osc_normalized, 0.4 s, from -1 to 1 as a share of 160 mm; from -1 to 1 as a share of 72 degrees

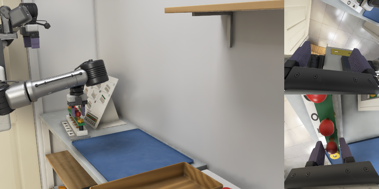R 454 -31 116, 0 0 -100, 96 -27 0, 38. L 309 140 468, 0 0 -100, 0 -100 0, 94. Base. Camera -292 -1592 596, 58 78 -22, 80 -60 -3

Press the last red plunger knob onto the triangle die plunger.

[0.003, 0.000, 0.021, 0.000, 0.000, 0.000, 0.14, 0.000, 0.000, 0.000, 0.000, 0.000, 0.000, -1.00, 0.000, 0.000, 0.000]
